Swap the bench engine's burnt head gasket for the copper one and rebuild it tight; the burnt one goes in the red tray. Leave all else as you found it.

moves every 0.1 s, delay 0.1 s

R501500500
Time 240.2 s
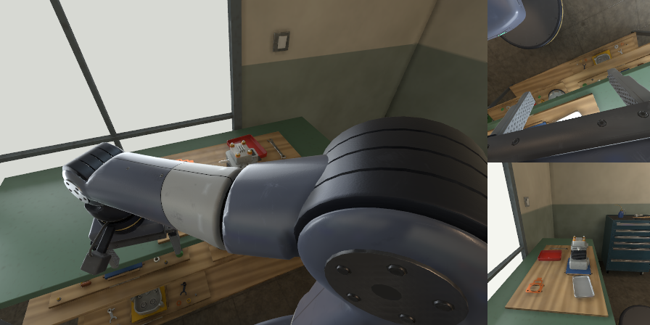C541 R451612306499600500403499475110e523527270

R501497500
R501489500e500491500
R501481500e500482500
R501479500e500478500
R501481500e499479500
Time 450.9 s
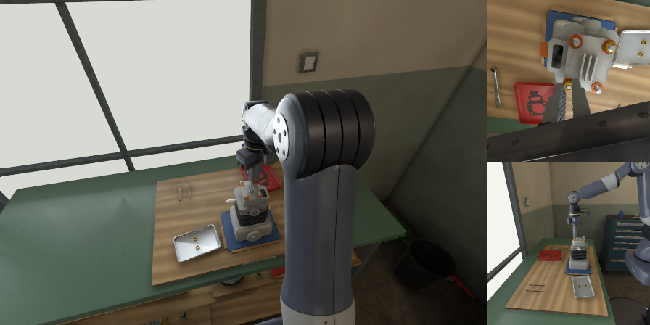C541 R508631382500600500417500445012e523537306

R501501499500560499500
R500500499500560499500
R500500499500559499500
R500500499500560500500
R500500499500557500500
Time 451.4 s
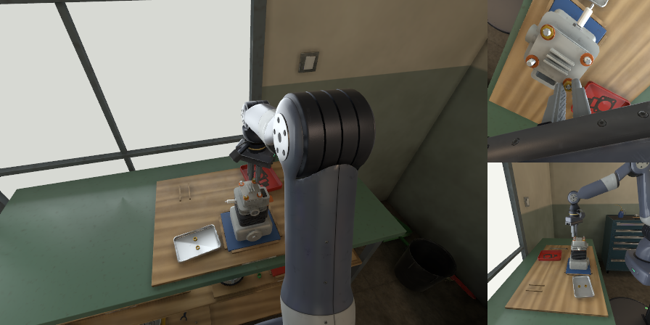C541 R509631382500600500420500560012e523537306

R500500499500545500500
R500500499500526500510
R500500499500491500506
R500499499500457500500
R501497499500443500500
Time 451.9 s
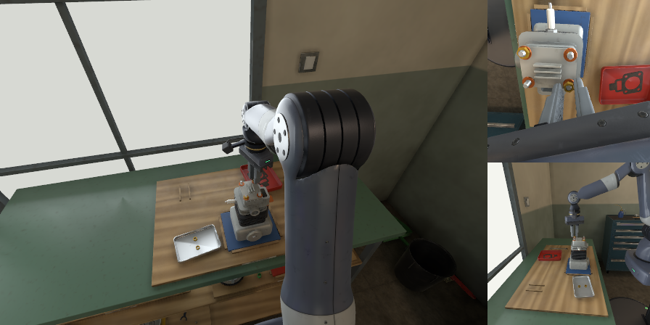C541 R508631381500600500428500570018e523537306

R501496499500441501500
R500495500500441501500
R500494500500442500500
R501495499500441500500
R501498499500441501500
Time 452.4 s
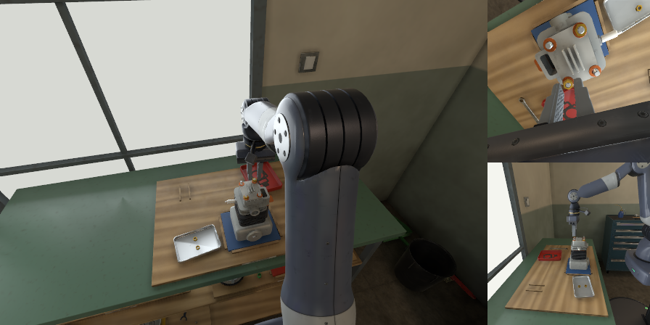C541 R508629381500600500403500476018e523536305

R501500499500441501500
R501500499500441500500
R501499499500442500500
R500499499500441500500
R500500500500441500500
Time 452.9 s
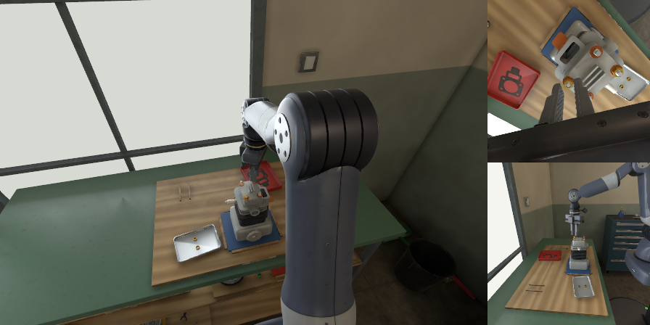C541 R508629381500600500491500400018e523536305

R500502500499441500500
R501504499499441501500
R501505499500441501500
R501504499500441501500
R500502499500444500500
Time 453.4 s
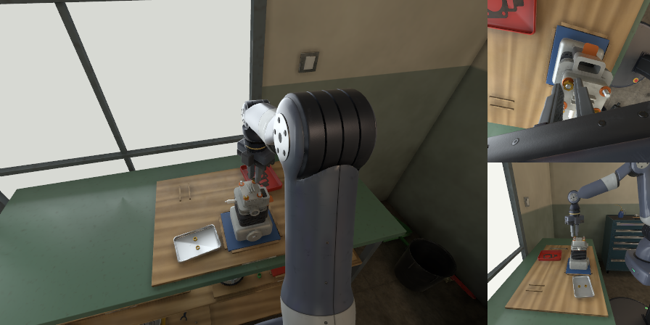C541 R508631381500600500580500440018e523537306

R501501500500458500500
R501500500500478501482
R501499500500513500500
R500499499501544499500
R500499499501556500500
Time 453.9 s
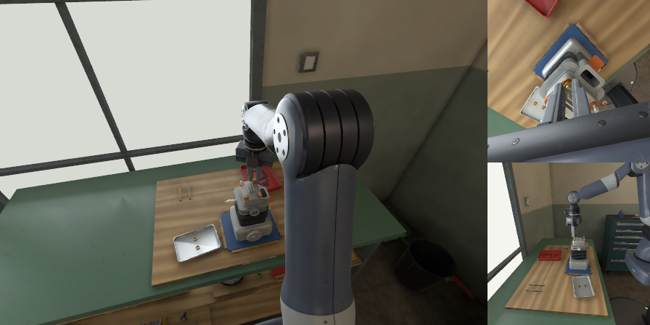C541 R509631381500600500594500465013e523537306

R500499499500558500500
R500499499500559500500
R500499499500558499500
R500499499500559499500
R500499499500559500500
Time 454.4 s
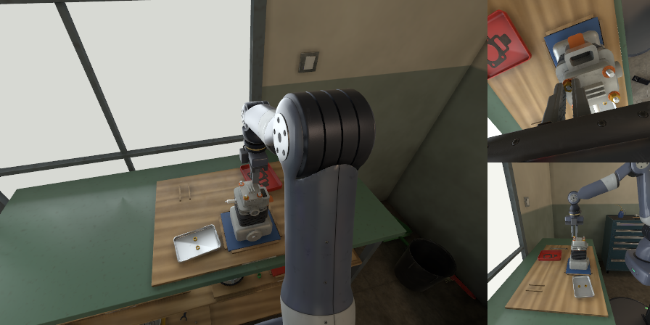C541 R508631381500600500499500400012e523537306

R500499499500559500500
R500499499500559500500
R500499499500559500500
R500499499500558500500
R500499499500560499500
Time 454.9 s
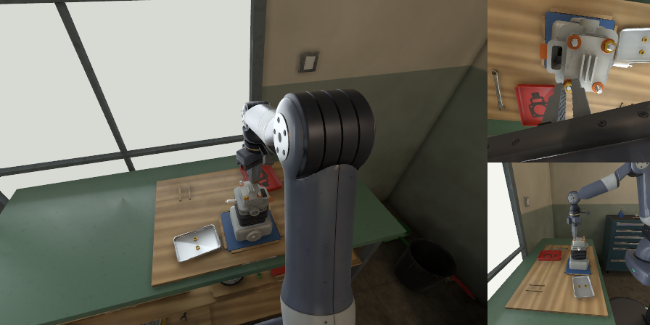C541 R508631381500600500415500448012e523537306

R500499499500559499500
R500499499501559499500
R500499499501560500500
R500499499500559500500
R500499499500557500500
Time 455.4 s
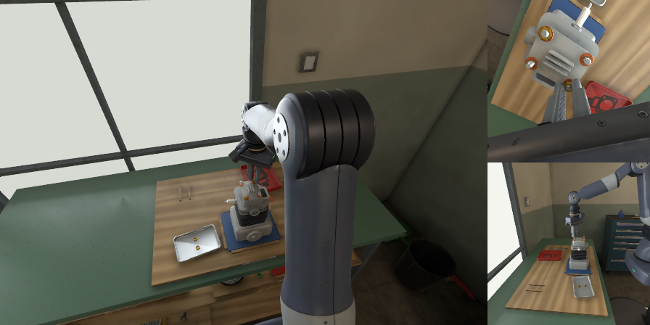C541 R508631381500600500416500554012e523537306

R500499499500543500500
R500499499500527500500
R500499499500512500500
R500499499500504500500
hold
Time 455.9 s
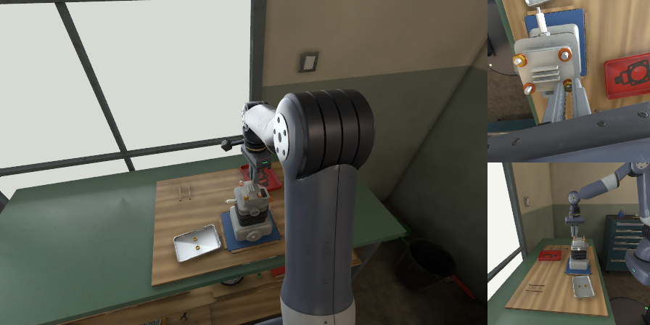C541 R508631381500600500458500591012e523537306

hold
R500499499500475500510
R500499499500450500506
R501498499500441500500
R501496499500441501500
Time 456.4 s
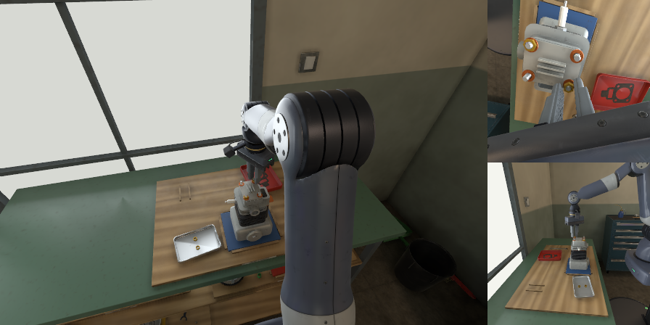C541 R508631381500600500421500562018e523537306

R501494500500440501500
R501494500500441500500
R501496499500442500500
R500498499500440500500
R501499499500441501500
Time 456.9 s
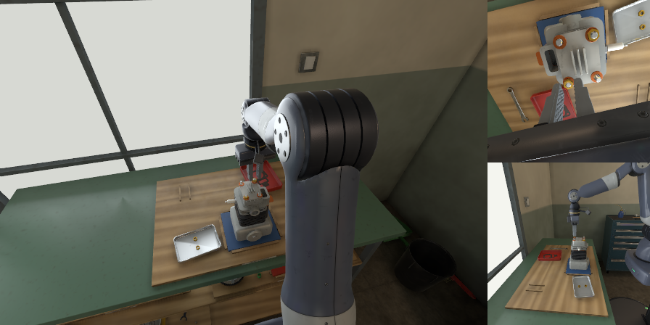C541 R508629381500600500411500455018e523536305

R501499499499441501500
R501500499500441500500
R500500500500441500500
R500500499500440500500
R501502499500440501500
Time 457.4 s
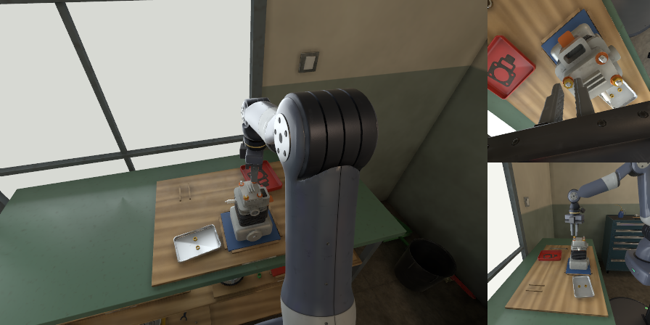C541 R508629381500600500513500401018e523536305

R501504499500441501500
R501505500500440500500
R500504500500441500500
R500502499500443501500
R501500499500458501500
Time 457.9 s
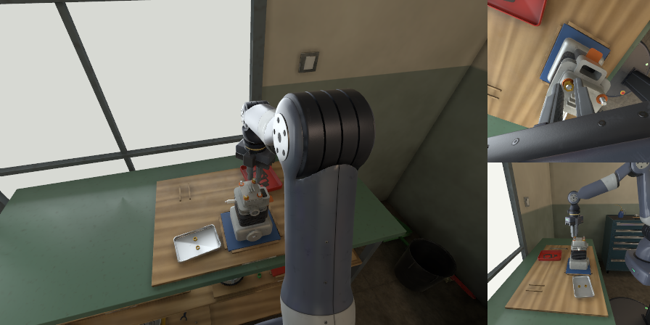C541 R508631381500600500591500458018e523537306

R501499499500479500482
R501500500500512500500
R500500500500543500500
R500500500500557499500
R501500500500559499500
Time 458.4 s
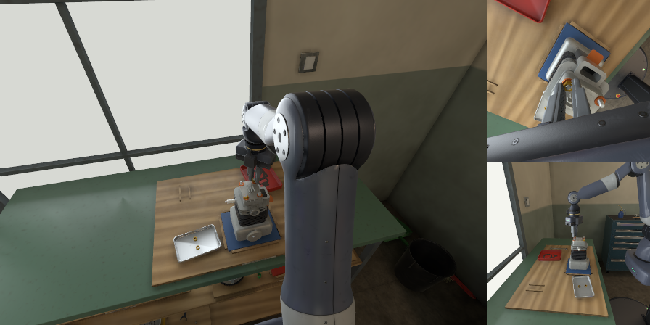C541 R508631381500600500584500446012e523537306

R501500499501559499500
R501500499501559499500
R501500499500559500500
R501500499500559500500
R501500499500558499500
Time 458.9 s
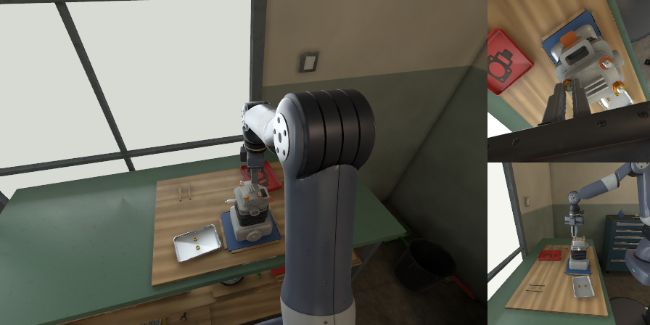C541 R508631381500600500477500403012e523537306

R500500499500559499500
R500500499500560500500
R500500499500560500500
R500500499500559500500
R500500499500559500500
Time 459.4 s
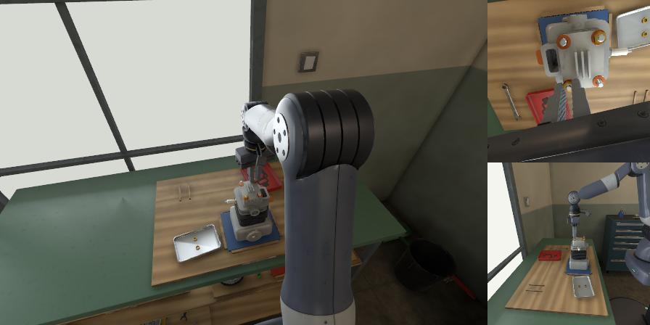C541 R508632381500600500402500478012e523537306

R500500499500560500500
R500500499500559499500
R500500499500559499500
R500500499500557499500
R500500499500543500500
